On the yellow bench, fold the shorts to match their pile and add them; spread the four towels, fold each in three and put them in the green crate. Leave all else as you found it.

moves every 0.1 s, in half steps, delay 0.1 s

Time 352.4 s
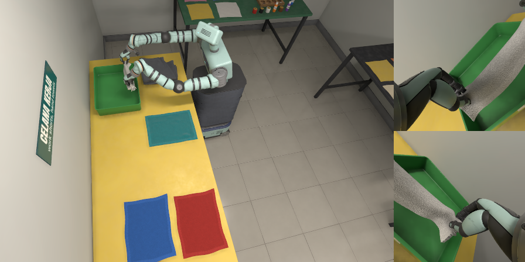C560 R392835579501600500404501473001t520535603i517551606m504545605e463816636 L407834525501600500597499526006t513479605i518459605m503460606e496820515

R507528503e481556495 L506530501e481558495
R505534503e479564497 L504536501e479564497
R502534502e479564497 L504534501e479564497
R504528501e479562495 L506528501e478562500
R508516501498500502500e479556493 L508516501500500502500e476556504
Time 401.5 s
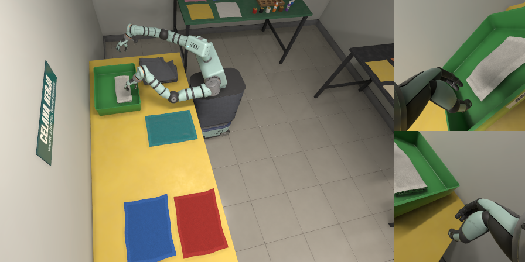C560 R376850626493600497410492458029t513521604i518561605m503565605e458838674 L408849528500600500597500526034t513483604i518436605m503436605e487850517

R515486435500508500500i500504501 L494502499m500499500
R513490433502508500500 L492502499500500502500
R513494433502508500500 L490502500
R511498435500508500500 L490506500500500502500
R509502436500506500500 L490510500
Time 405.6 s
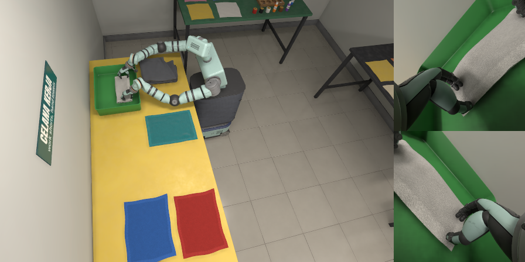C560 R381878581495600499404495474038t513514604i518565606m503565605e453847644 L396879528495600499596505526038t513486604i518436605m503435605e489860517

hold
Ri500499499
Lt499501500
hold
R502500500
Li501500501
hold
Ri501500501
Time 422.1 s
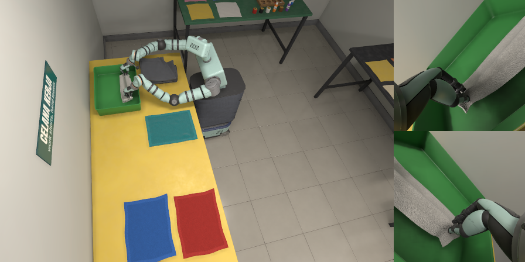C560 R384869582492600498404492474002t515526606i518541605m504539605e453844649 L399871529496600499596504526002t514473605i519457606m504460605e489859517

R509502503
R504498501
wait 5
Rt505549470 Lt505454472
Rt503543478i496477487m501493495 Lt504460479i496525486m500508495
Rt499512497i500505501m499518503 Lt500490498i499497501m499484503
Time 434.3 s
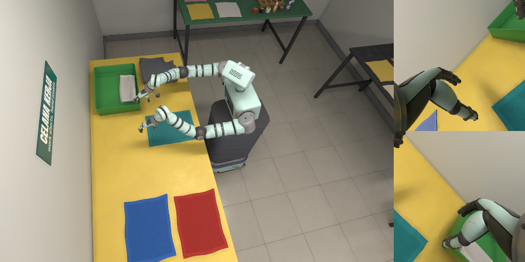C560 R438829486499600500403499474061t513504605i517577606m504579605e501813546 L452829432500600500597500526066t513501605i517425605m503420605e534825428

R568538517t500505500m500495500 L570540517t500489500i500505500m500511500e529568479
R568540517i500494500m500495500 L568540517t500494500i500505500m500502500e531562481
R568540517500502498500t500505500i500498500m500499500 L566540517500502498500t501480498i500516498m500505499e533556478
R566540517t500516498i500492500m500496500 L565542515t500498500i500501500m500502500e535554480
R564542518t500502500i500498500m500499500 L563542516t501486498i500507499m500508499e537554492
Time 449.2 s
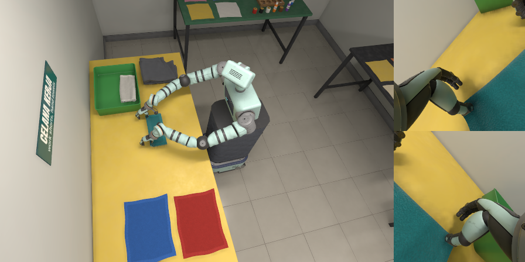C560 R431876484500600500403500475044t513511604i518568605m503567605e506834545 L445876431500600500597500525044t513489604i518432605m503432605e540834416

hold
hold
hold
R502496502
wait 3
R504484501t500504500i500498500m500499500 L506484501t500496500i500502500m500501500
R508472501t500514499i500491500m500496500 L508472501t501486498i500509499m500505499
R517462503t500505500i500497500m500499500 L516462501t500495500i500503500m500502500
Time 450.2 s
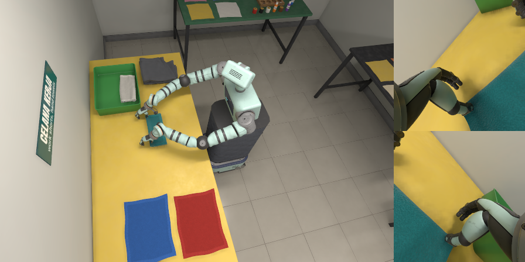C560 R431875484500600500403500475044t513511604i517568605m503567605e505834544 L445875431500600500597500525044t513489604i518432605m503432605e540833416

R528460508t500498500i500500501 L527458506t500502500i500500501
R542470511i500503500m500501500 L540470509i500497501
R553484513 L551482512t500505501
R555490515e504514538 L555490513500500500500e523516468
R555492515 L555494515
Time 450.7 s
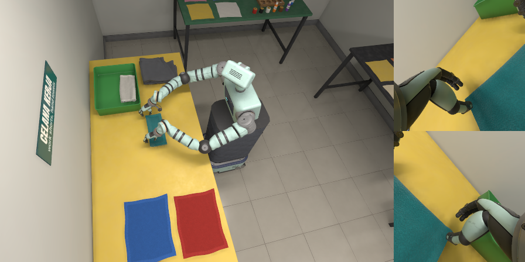C560 R439868486500600500403500475039t513513604i518565605m503566605e506836552 L453868433500600500597500525039t513486604i518435605m503434605e544836408

R555496515 L555496515
R555498515 L553496513
R544496511 L542496511
R532496509 L530498507
R517498505 L517498503
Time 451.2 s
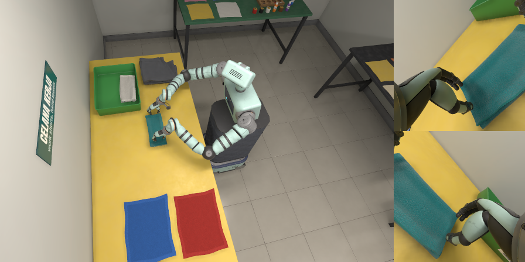C560 R453867490499600500403499475040t513513604i518565605m503566605e508839562 L467867436499600500597501525040t513487605i518435605m503434605e550840401

hold
R502498500
hold
hold
hold
L500496502
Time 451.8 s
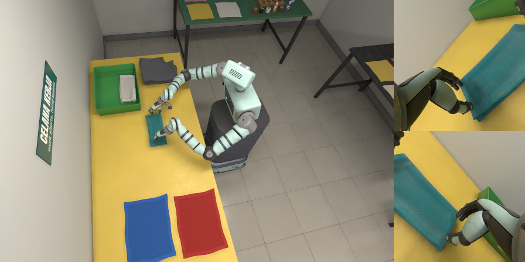C560 R455867491500600500403500475040t513513604i518565605m503566605e508840563 L469867437500600500597500525040t513487605i518435605m503434605e551841401

hold
hold
hold
R504504501t500503500i500498500m500499500 L504504499500500502500t500499500i500501500m500501500
R504512501500500502500t500509500i500495500m500497500 L504512501
R504520499501498504500t500504500i500498500m500499500 L504522501498500502500
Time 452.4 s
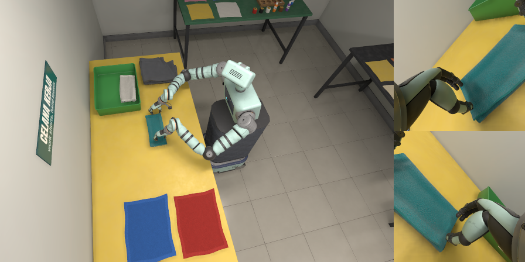C560 R455868491500600500403500475040t513513604i518565605m503566605e508840563 L469868437499600500597501525040t513487605i518435605m503434605e551841401

R504528499499498504500t500499500i500501500 L504528501499498504500
R504532501499500504500 L504530501499498506500
R504528501499500504500 L504528501
R504522501499498504500 L504522501501500504500
R504514501 L504516501
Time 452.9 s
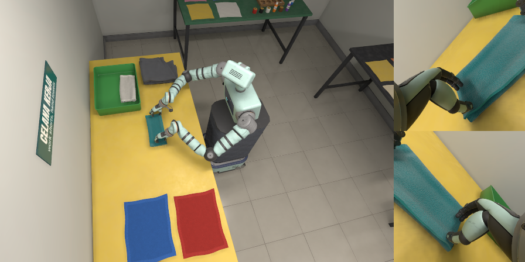C560 R455876491497600499403496474037t513515604i518564605m503564605e511845565 L469876437496600499596504526038t513487605i518436605m503435605e554846401

R504506501 L504506501
hold
R502498500t500499501
hold
R502498500t500498501
L502498500
R502500502 L502500500
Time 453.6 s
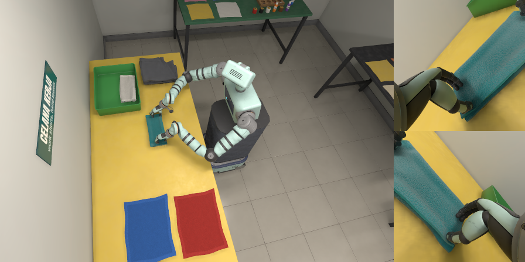C560 R456878491495600499404495473037t513515605i518564605m503564605e511846565 L469878437495600499596505526038t513486605i518436605m503435605e555847401

hold
L502500502
R502500500
Rt500498499 L502502500
R502500500
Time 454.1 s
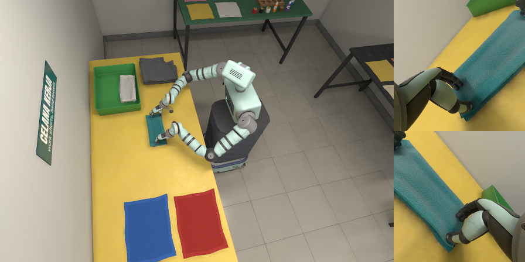C560 R456879491495600499404495473037t513514605i518564605m503564605e512846565 L469879437495600499596505526038t513486605i518436605m503435605e555847401

L502500500t499500500
R502500502 L500500500
L500502500
R500500500 L502500500
Rt499498501
hold
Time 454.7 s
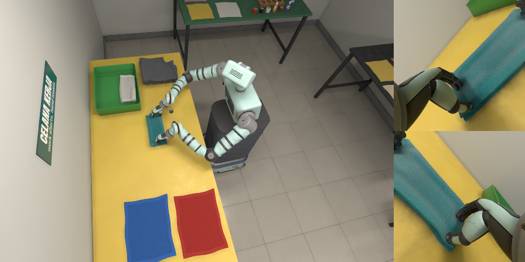C560 R456879491495600499404495473038t513514604i518564605m503564605e512846565 L469880437495600499596505526038t513486605i518436605m503435605e555848401

Rm500501501
Rt500501500i500498500m500498500 Lt500497500i500503500m500503500
Rt500505500i500496500m500495500 Lt500495500i500505500m500505500
Ri500496500 Li500505500
Rt500505500i500496500m500495500 Lt500495500i500506500m500505500
Rt500505500i500496500m500495500 Lt500495500i500506500m500505500
Rt500505500i500496500m500495500 Lt500495500i500506500m500505500
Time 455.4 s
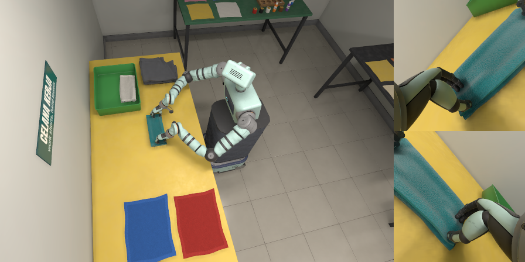C560 R456879491495600499404495473030t513517605i517561605m503560605e512846565 L469880437495600499596505526030t513483605i518440606m503440605e555848401

Rt500505500i500496500m500495500 Lt500494500i500507500m500505500
Rt500505500i500496500m500495500 Lt500494500i500507500m500505500
Rt500506500i500495500m500495500 Lt500493499i500508499m500505500
Rt500506500i500495500m500494500 Lt499492499i500508499m500505500
Rt500507500i500495500m500494500 Lt499492499i500508499m500506500
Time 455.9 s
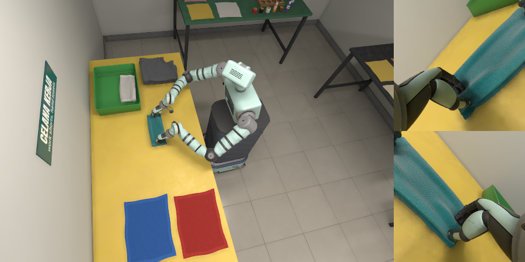C560 R456879491495600499404495473021t513521605i518556605m503554606e512846565 L469879437495600499596505526019t513479605i518448606m503446605e555847401

Rt500508499i500494500m500494499 Li500507500m500506500
Rt499507499i500494500m500493499 Lt500498499i500508499m500506499
Rt499503499i500493500m500493499 Li500509498m500507499
Ri500493499m500493499 Li500505498m500507499
Ri500492499m500495499
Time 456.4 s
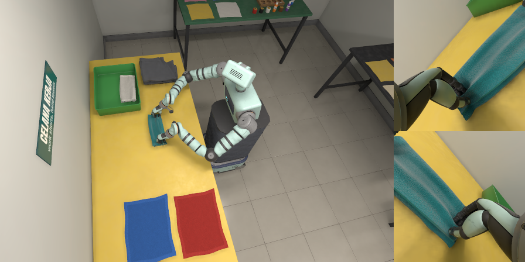C560 R456879491495600499404495473012t513524606i518550606m503548606e512846565 L469879437495600499596505526011t513477605i518455606m503453606e555847401

R502500502i500492499m500498499 Lm500506499
Ri500493498 Lm500503499
Rt499505499i500495499m500497499 Lt501481494i498512495m501506496
Rt501522493i499487495m501491496 Lt504465485i497522489m501511493
Rt503537483i497479488m501487493 Lt506457475i497529482m501515491
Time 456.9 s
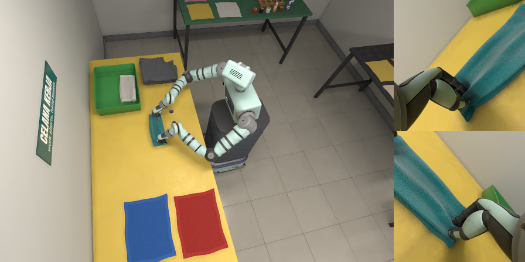C560 R456879491495600499404495473008t513523605i518542606m503546606e512846565 L469879437495600499596505526008t513477605i518456605m503457605e555847401

Rt506546472i495471481m501483490
Ri493474483 Li497528482
Ri495472482 Lt506460476i496529482m500515492
Rt506543473m500483490 Li496530481m500515491
Ri496471481 Lt506459475m501516491
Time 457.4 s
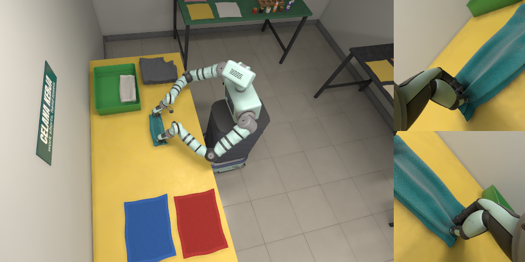C560 R456879491495600499404495473003t513527605i518542605m504544606e512846565 L469879437495600499596505526002t513473604i518458605m504458605e555847401

Rm501482490
Rt506543473 Lt506458474i495530480
Ri496470481 Lm502516490
Lt506457474
Rt506544472i496470480
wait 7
R500490502 L502492500498500500500
R498480500 L500482500
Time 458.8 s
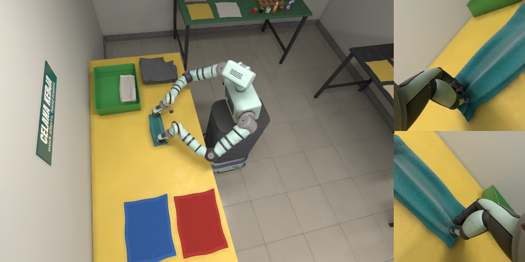C560 R456879491495600499404495473003t513527605i518541605m503543606e512846565 L469879437495600499596505526001t513473604i518458605m503460605e555847401

R494468499500502502500 L498468498
R494458499 L496456499
R492452499498500502500m502482489 L494452499
R492452499498500502500 L493452497498500502500
R490454500499500504500 L491454497497500505500
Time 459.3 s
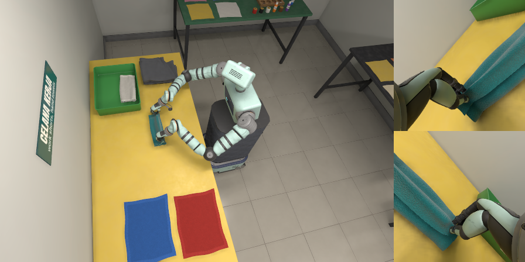C560 R453869490494600498404494474003t513527605i518541605m503543606e510843564 L467870437494600498596506526001t513473604i518458605m503460605e552844401

R488456498499500506500 L489456496499500504500
R485456496499500506500 L487456496499500506500
R485456496499500504500 L487456496
R487458496499500504500 L487456496499500504500
R487456496499500504500 L487458496499500504500
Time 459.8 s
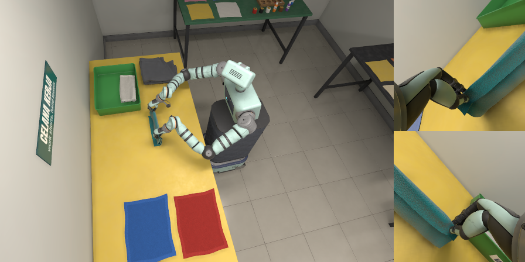C560 R449858489490599497404489474003t513527605i518541605m503544606e507838562 L463858436490599497596510526001t513473604i518458605m503460606e549839401

R485456496499500504500 L487456496499500504500
R485458496499500504500 L487458496499500504500
R489466496 L489466496499500504500
R493476497500500502500 L493476497
R498484500 L500486500
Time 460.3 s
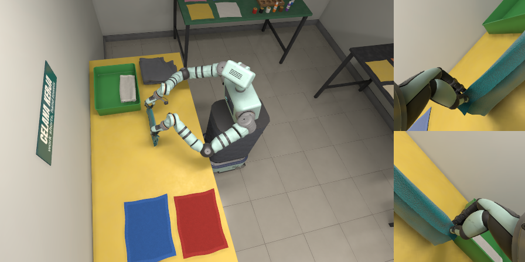C560 R444848488487599496404487474003t513527605i518541605m503544606e505832559 L459848434487599496596514526001t513473604i518458605m503460606e546833402

L502494502
hold
hold
hold
hold
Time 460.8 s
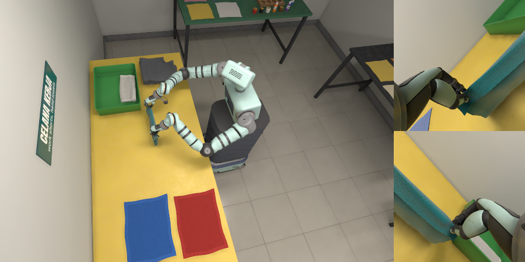C560 R444847488487599496404486474003t513527605i518541605m503544606e504831559 L459847434487599496596514526001t513473604i518458605m503460606e546832403

hold
L504496499
hold
hold
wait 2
R496488499498500502500 L495486497500500502500
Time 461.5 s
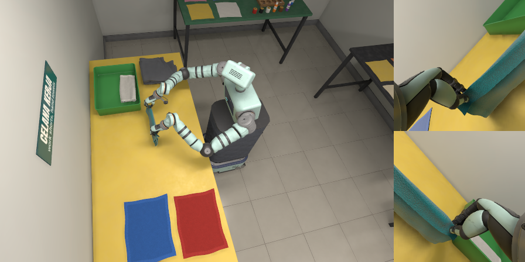C560 R444847488487599496404486474003t513527605i518541605m503544606e504831559 L459847434487599496596514526001t513473604i518458605m503460606e546832403

R489476496499500504500 L487476494499500504500
R480464491499500504500 L479464493499500504500
R474454490499500506500 L474454490499500506500
R472452489499502506500 L472450489499500506500
R470452489497502509500 L471450487499500506500
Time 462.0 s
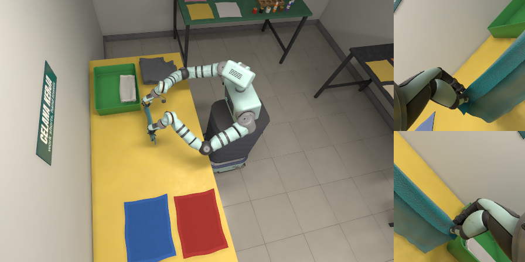C560 R439840486483599496405483474003t513527605i518541605m503544606e503827556 L454840433484599495595517526001t513473604i518458605m503460606e543828404

R470452491497500509500 L471452487497500509500
R472452491497500509500 L470452489497500509500
R472450489497500509500 L470450489497500509500
R470452489497500509500 L472452489497500509500
R470454489497500509500 L472452489497500509500i494531479m502517489
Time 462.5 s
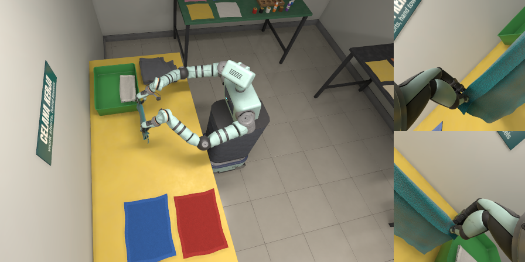C560 R430828483477597494406476475003t513528605i518542605m503544606e501818549 L444828429478597494594523525001t513472604i518458606m503459606e539819408

R470452489498500511500 L470452489498500511500
R470452489498500511500 L469454487498500511500
R472456491498500511500 L471456487498500511500
R477464494499500508500 L478464491497500509500t506458474
R485472494499500506500 L485472494497500507500
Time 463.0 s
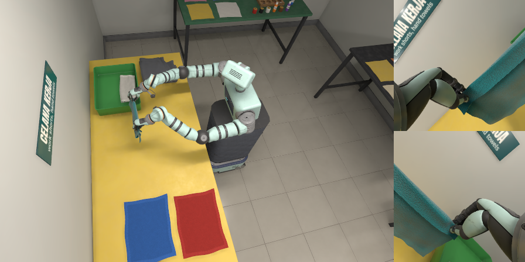C560 R420815479469595492408468476003t513528604i518542605m503544607e502809540 L435815425470595492592531525001t513472604i519458606m503459606e536809414

R495484497 L493484497
R502492500 L502494500
L504496501500500502500
hold
hold
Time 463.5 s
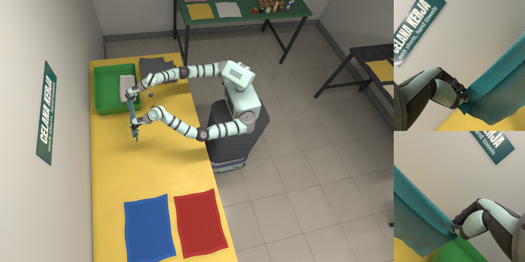C560 R418812478467594491409466476003t513528604i518542605m503544607e502805537 L432812424467594491591534524001t513472604i519458606m503459606e535806416

hold
R505498503 L506496501
R507498505
L506498501
hold
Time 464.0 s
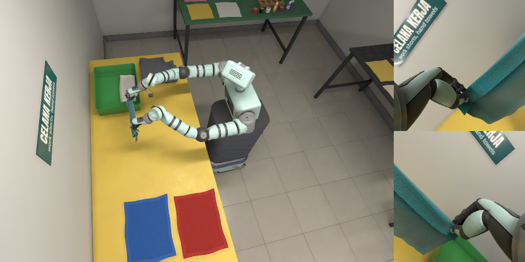C560 R418812478467594491409466476003t513528604i518542605m503544607e502806538 L432812424467594491591534524001t514472604i519458606m503459606e535806416

R504496501500500502500
hold
hold
B500495500
B501487500
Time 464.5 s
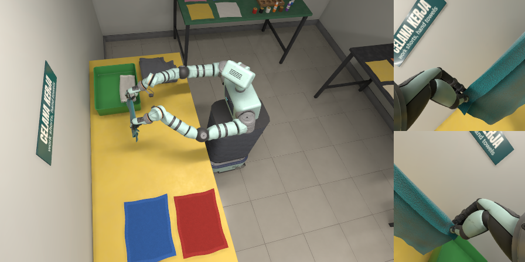C560 R418812478466594491409465476003t513528604i518542605m503544607e502806538 L432812424467594491591534524001t514472604i519458606m503459606e535806416

B502478500
B503469500
B503461500
R501498508 B503453500
B504447500
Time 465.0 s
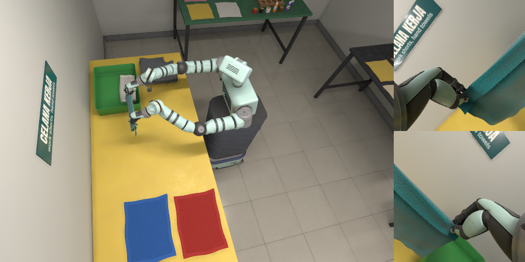C560 R413812491466594492409465476003t513528604i518542605m503544607e497806552 L428812437467594491591534524001t514472604i519458606m503459606e530806429

B505442500
B505438500
B505435500
B505434500
B505433500
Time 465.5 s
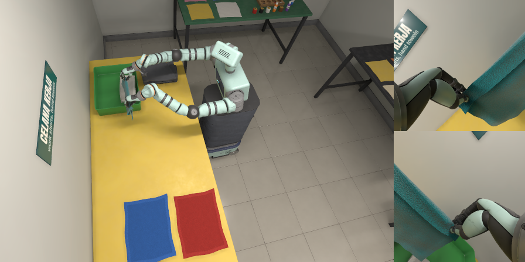C560 R402812522466594492409465476003t513528604i518542605m503544607e486806583 L416812468467594491591534524001t514472604i519458606m503459606e519806460

B505434499
B505436499
B505439500
B504444500
B504450500
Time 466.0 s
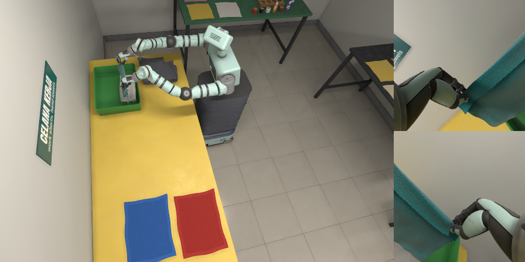C560 R390812557466594491409465476003t513528604i518542605m503544607e474806617 L404812503467594491591534524001t514472604i519458606m503459606e507806494

B504456500
B503463500
B502472500
B501481500
B501490500
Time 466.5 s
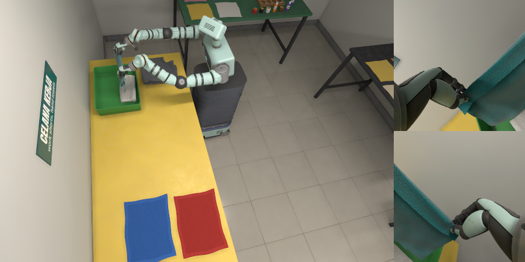C560 R382812579466594491409465476003t513528604i518542605m503544607e466806638 L396812525467594491591534524001t514472604i519458606m503459606e499806516

hold
Li494531479
hold
hold
hold
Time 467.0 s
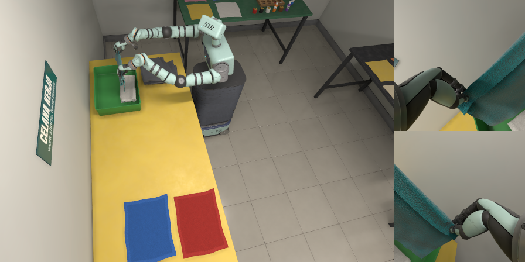C560 R381812580466594492409465476003t513528604i518542605m503544607e465806641 L396812526467594491591534524001t513472604i519458606m503459606e499806518

hold
hold
hold
hold
hold
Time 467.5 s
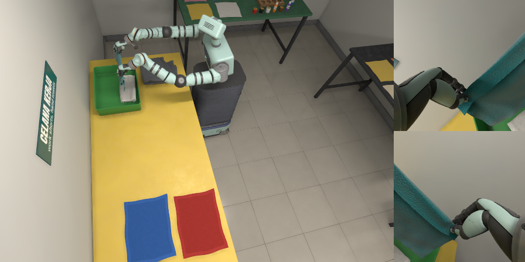C560 R381812581466594491409465476003t513528604i518542605m503544607e465806641 L395812527467594491591534524001t513472604i519458606m503459606e499806518

hold
hold
hold
R504500501 L504500501
R502514502e498524488 L502514500e491522510
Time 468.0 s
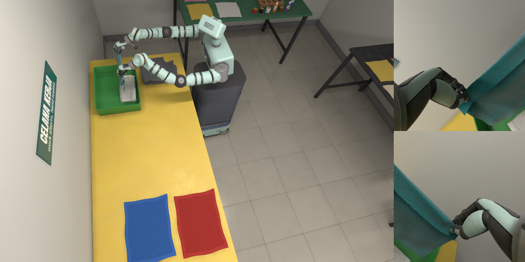C560 R381812581466594491409465476003t513528604i518542605m503544607e465806641 L396812527467594491591534524001t513472604i519458606m503459606e499806518

R500532500e491552485 L500532500e485550509
R498550500500500498500e486570486 L500548500500500498500e483570505
R498552500e484574489 L500552498e482576501
R500542502e484568490 L500542500500500500500e482568499
R504536501e484566490 L504536501e482564499
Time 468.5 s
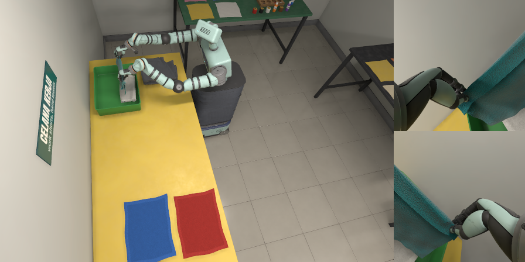C560 R380825580468594491409467476003t513528604i518542605m503544607e463821639 L394825527468594491591533524001t514472604i519458606m503459606e496821518

R508532501e484562489 L508530501e482564501
R506530501e484558489 L506528501e480560503
R504530501e484558487 L504530501e480558503
R504530501e485560484 L504530501e479560506
R505524503e486560480 L506524501e477560510
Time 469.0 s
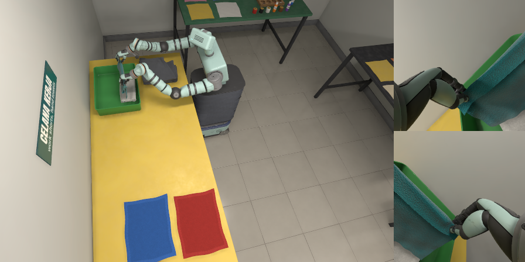C560 R380835580467594491409466476003t513528604i518542605m503544607e458840637 L395835527468594491591533524001t513472604i519458606m503459606e491840518

R507512503500500502500e485554474 L508512501500500502500e476554512
R509496503e489536473 L508496501e480536515
R509488503 L506488501498500502500e490510512
hold
R507494503500500502500
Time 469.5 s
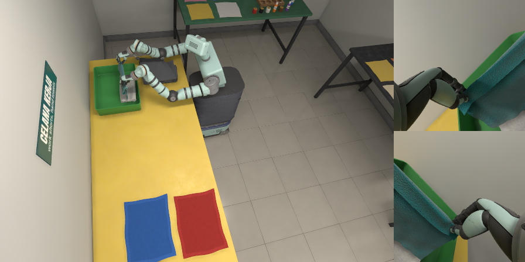C560 R381837581467594491409465476003t513528604i518542605m503544607e456852632 L395837527466594491591535524001t514472604i519458606m503459606e486852521

hold
hold
hold
R496498501500500502500 L496498499
R490498500499500504500 L489496498499500504500
